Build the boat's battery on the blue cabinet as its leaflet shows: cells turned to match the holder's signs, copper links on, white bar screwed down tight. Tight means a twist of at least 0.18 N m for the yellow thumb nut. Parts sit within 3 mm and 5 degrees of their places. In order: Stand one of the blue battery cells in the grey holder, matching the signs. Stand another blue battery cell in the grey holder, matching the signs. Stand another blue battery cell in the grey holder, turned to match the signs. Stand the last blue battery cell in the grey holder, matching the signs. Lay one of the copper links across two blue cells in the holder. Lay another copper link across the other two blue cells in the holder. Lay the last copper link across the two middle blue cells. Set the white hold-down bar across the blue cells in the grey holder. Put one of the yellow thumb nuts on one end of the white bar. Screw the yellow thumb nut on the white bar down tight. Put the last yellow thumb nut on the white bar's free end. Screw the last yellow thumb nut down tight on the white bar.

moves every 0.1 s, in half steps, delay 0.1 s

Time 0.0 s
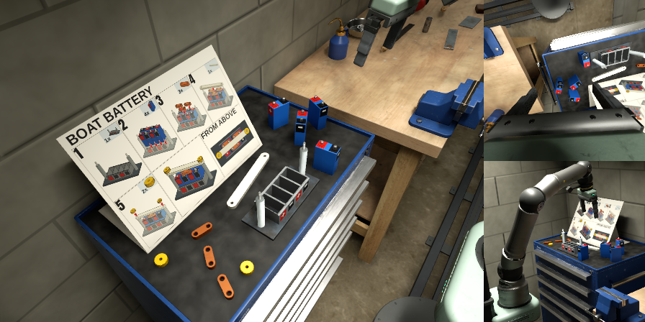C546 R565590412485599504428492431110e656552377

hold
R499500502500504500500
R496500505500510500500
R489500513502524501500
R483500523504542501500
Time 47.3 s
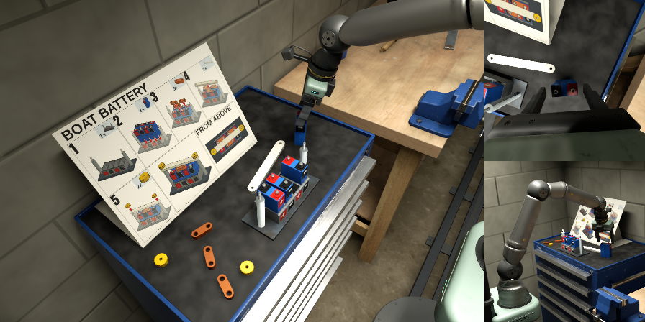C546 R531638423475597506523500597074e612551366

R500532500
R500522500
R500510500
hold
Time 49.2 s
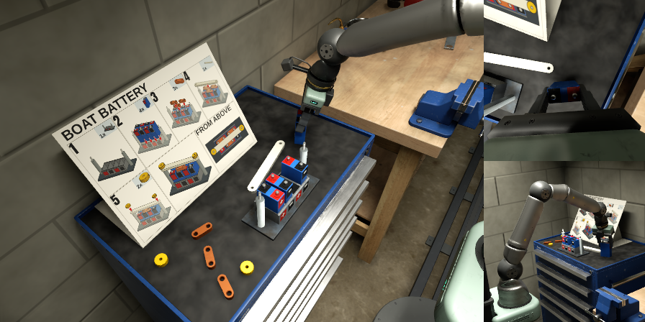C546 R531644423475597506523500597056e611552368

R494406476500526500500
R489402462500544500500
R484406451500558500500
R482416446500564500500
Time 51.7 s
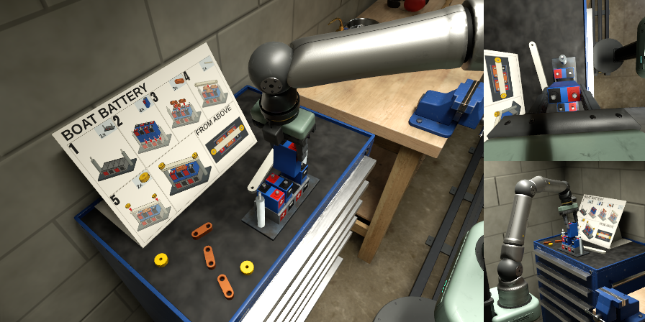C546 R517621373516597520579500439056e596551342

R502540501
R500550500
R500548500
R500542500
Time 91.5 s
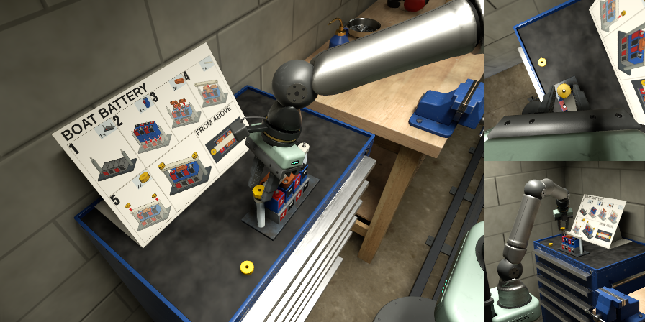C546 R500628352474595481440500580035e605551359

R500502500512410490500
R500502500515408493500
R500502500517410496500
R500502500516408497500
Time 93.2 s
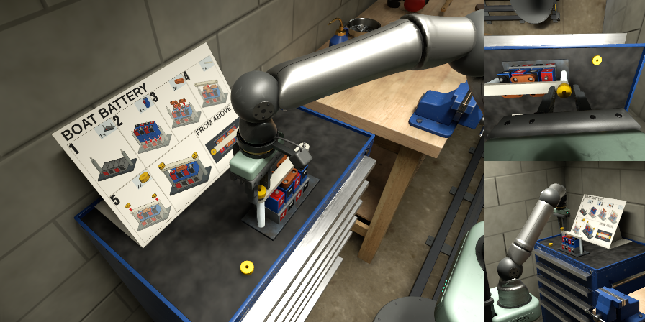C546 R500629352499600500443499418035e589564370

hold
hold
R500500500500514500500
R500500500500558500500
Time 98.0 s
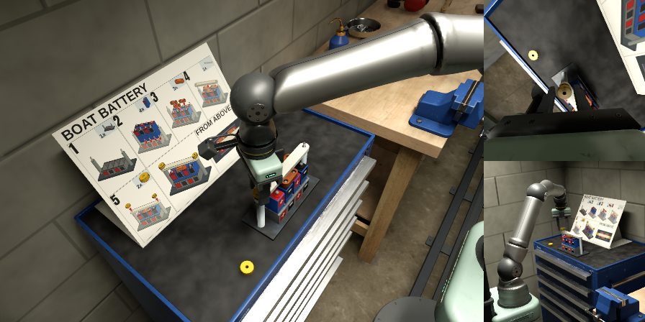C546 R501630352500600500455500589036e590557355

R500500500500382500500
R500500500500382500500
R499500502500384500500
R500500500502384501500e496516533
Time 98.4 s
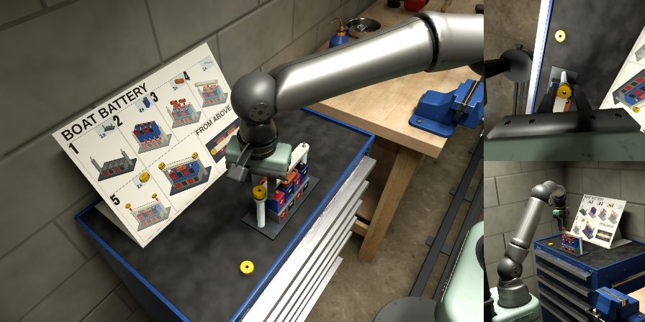C546 R501629352500600500402500520036e590559361

R498502499502384501500
R497500501500384500500
R500500500500398500500
R500500500500442500500
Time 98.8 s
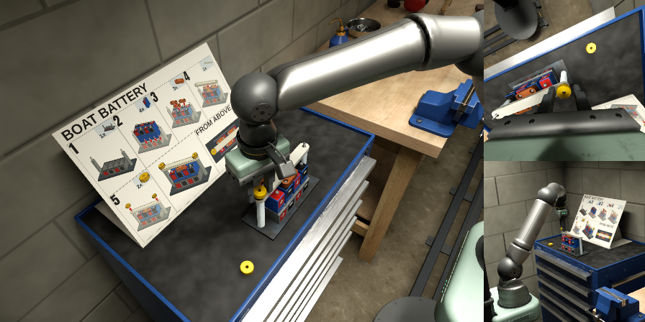C546 R500629352500600500429500429036e589563369

hold
R500500500500498500500
hold
hold
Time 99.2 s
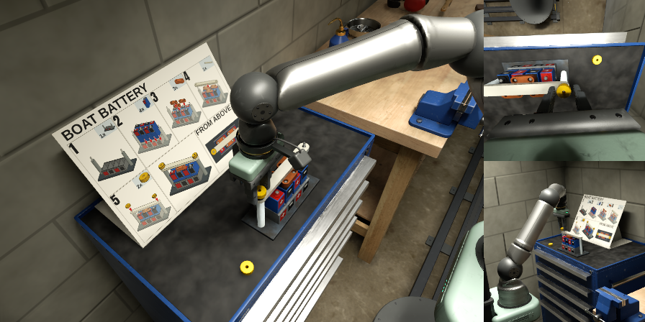C546 R500629352500600500442500419036e589564369

R500500500500502500464
hold
hold
hold
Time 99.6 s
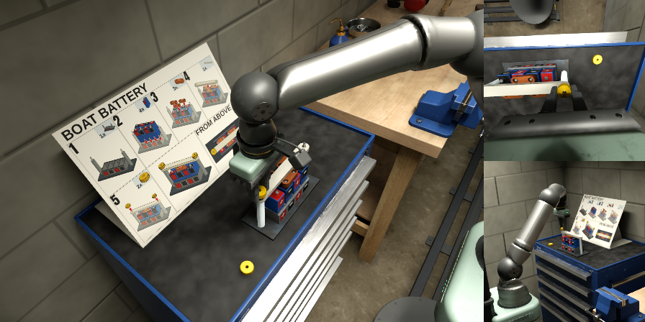C546 R500629352500600500441500419026e589564369

R500500500500514500500
R500500500500558500500
R501500498500600500500
R501500498500614500500
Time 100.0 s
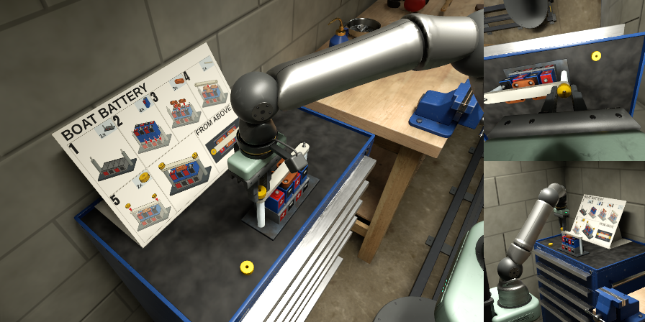C546 R500629352500600500426500432025e589563368

R501500498498616499500
R501500498498618499500
R499500497500616500500
R499500497500616500500
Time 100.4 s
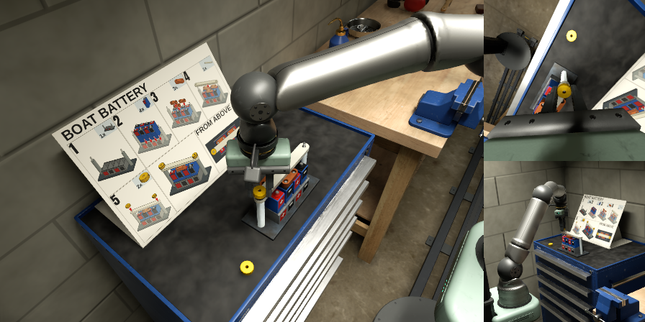C546 R501630352500600500401500514025e590559361

R499500497499618502500
R499500497499618502500e501494481
R496500499499616502500
R496500499499616502500
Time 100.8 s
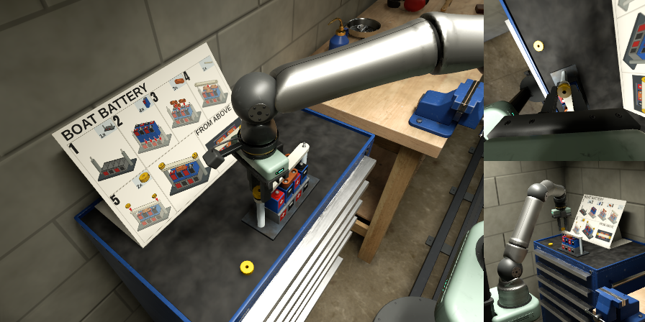C546 R501630352500600500450500587025e590557355

R496500499499616502500
R496500499499616502500
R496500499499616502500
R496500500499618502500
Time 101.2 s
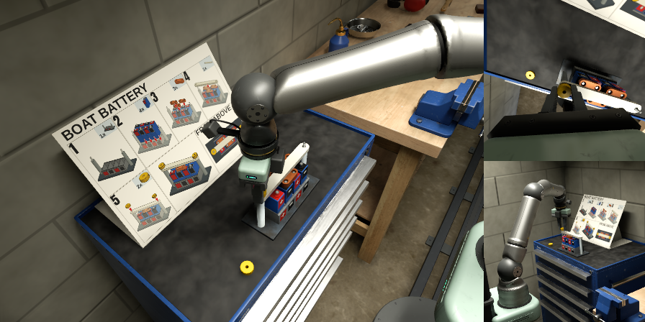C546 R501630351500600500536500593025e590556350

R496502500499618502500
R496502500499618502500
R497502501499618502500
R497502501499616502500
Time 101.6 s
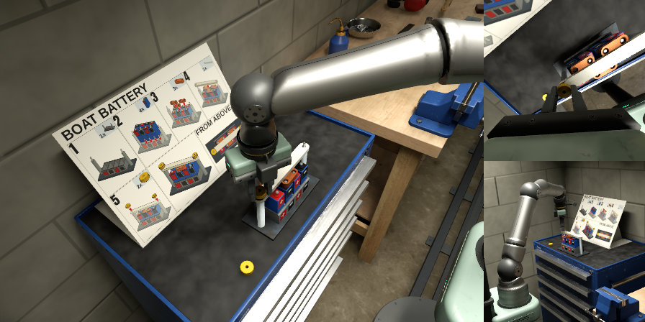C546 R501630351501600500595499530025e589555345

R497502501499616502500
R497502501499616502500
R499502502502616501500
R499502502502618501500
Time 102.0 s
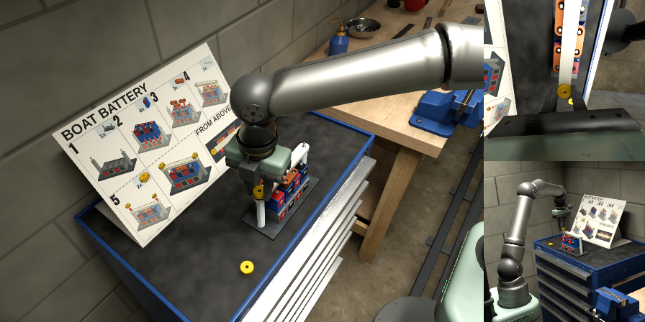C546 R500630351500600499583500444025e589555340

R499502502500604500510
R499502502500558500500
hold
hold
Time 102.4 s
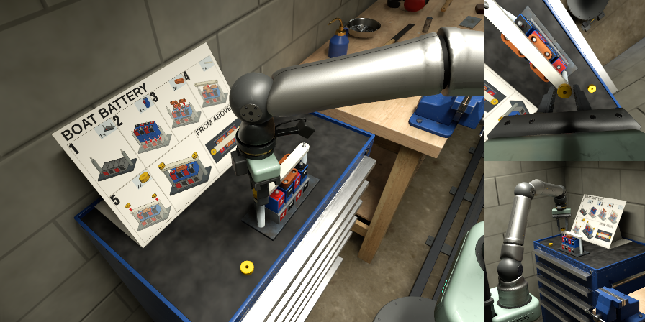C546 R500630352500600499528499404035e588555337

R500498500502484501500
R500498500502440501500e504496517
R501500498500400500500
R502500501500386500500
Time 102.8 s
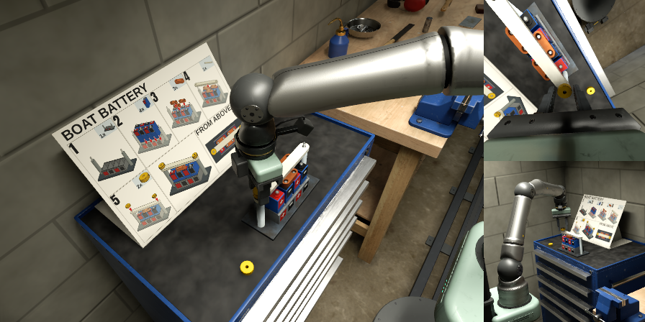C546 R500630351500600500546500411035e589555338

R501500498500384500500
R500500500500384500500
R499500502500384500500
R500500500500384500500
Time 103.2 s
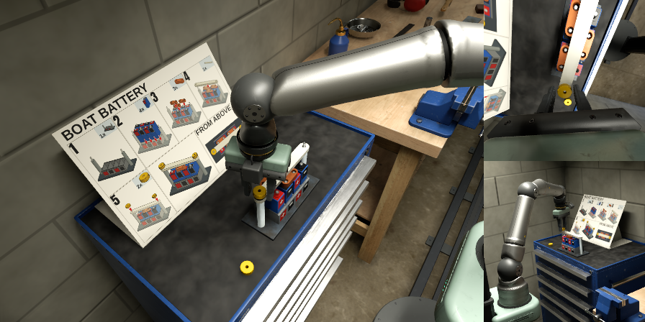C546 R500630351500600500598500479035e589555343

R502500501502384501500
R502500501503384499500
R500500500501384498500
R500502500500382500500
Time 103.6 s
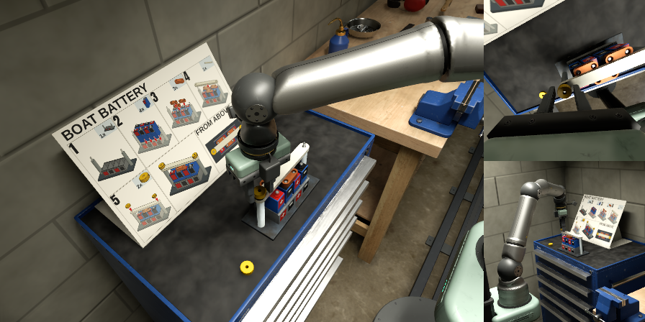C546 R501630352499600500577500563035e590555347

R500500500500384500500
R500498500500384500500
R499500502500382500500e500508530
R500500500502384501500
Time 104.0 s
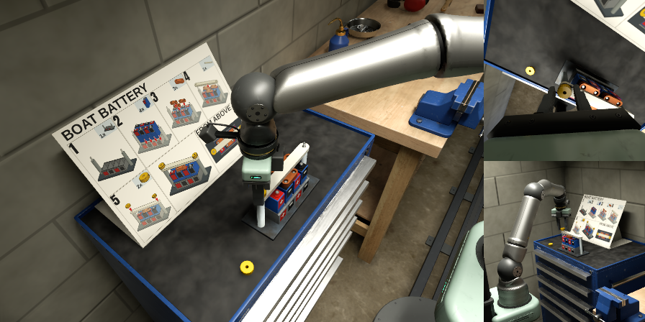C546 R500630351500600500499500600035e590556352

R500500500502384501500
R501500498501382498500
R499500502501384498500
R499500502500384500500
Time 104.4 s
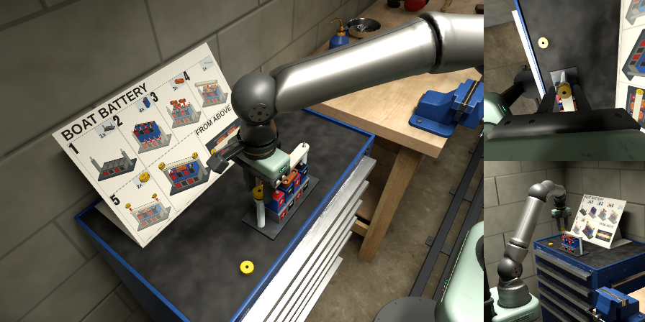C546 R501630352500600500421500561035e590558358

R500500500500384500500
R500500500500384500500e498516533
R498500499500384500500
R499500502502382501500
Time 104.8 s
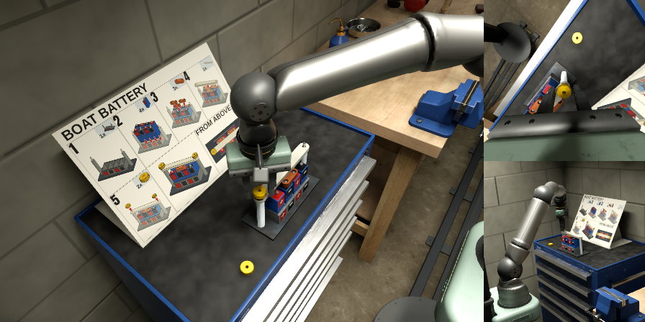C546 R500630352500600500403500477035e590561364

R500500500502398501500
R500500500500444500500
hold
R501500498500498500500
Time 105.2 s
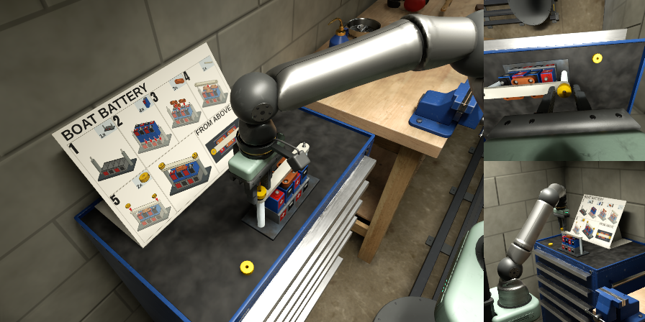C546 R500630352500600500440500420035e589563369

hold
hold
R500500500500500500464
hold
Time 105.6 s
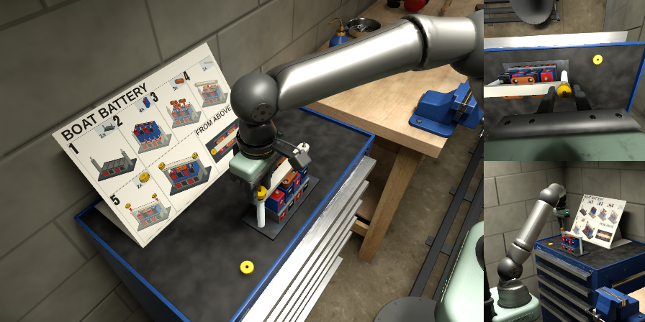C546 R500630352500600500441500419026e589563369

hold
hold
R500500500500516500500
R500500500500560500500
R500500500500600500500
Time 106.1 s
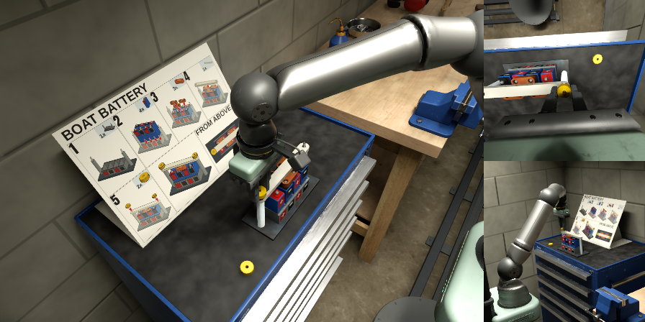C546 R500630352500600500437500422025e589563369

R500500500497614501500
R500500500499616502500
R498500499500618500500
R498500499500618500500e501490479
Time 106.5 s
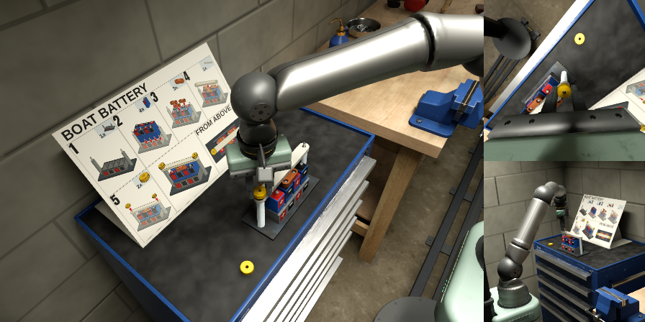C546 R501630352500600500400500504025e590559360

R498500499499616502500
R498500499499616502500
R498500499500618500500
R498500499500616500500
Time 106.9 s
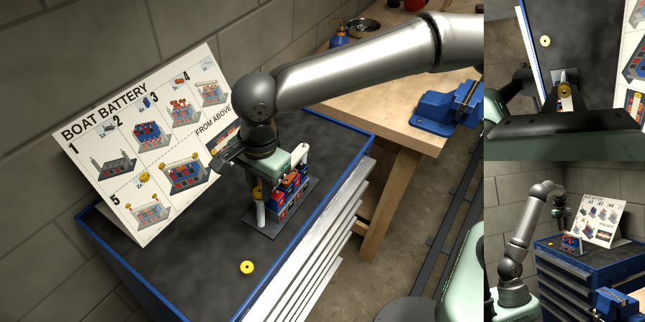C546 R501630352500600500433500574025e590557357

R498500499499616502500
R498500499499618502500
R498500499500618500500
R497500501500616500500
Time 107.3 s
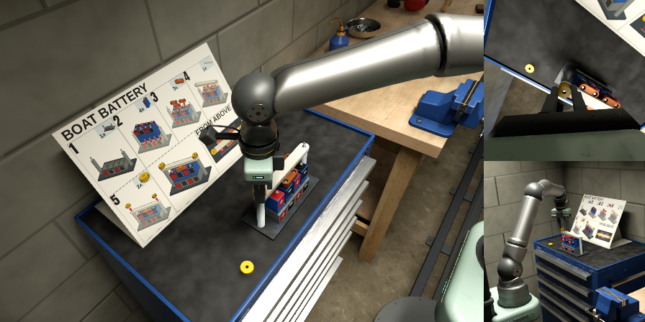C546 R501630352500600500516500599025e590556351

R497500501499616502500
R497500501499618502500
R497500501499618502500
R497500501499616502500
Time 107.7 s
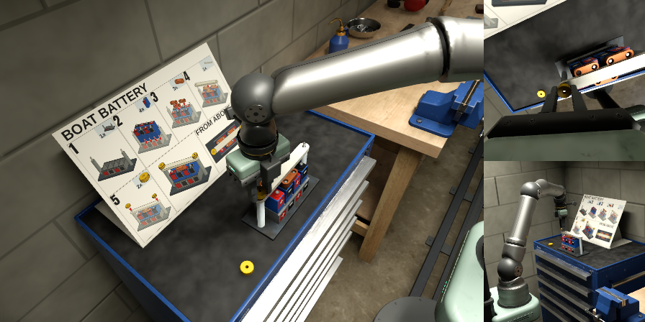C546 R501630351500600500587500549025e590555346

R497500501499616502500
R497500501499618502500
R499500502499618502500
R499500502500616500500e500500487
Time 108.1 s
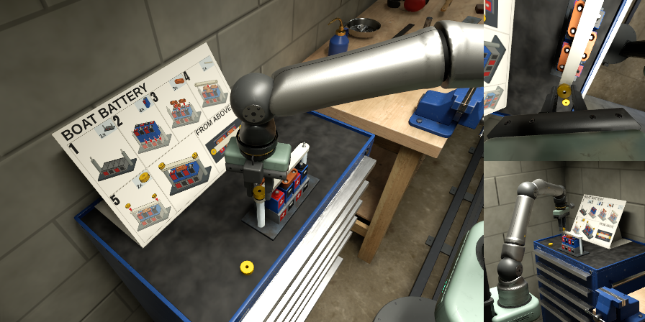C546 R501630351500600500593500463025e589555341

R499500502500616500500
R499500502500604500510
R499500502500558500500
R500500500500516500500
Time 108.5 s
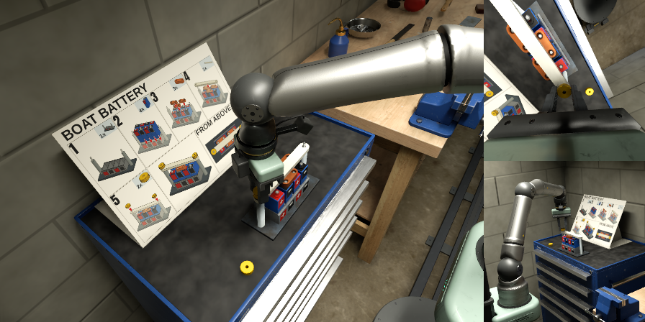C546 R500630352500600500533500406035e589555338

R501500498500502500500
R501500498500486500500
R500500500500440500500
R500500500500400500500
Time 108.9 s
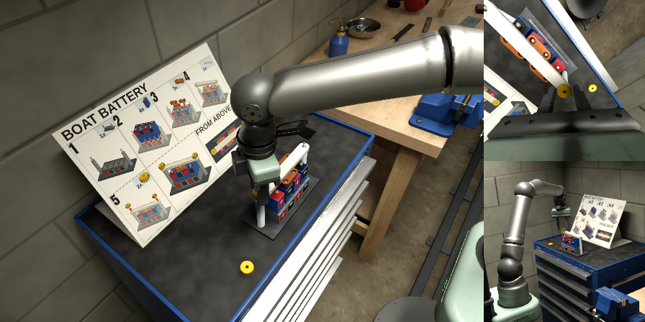C546 R500630351500600500530500405035e589555338

R500500500500386500500
R500500500500384500500
R502500501502382501500
R502500501502384501500
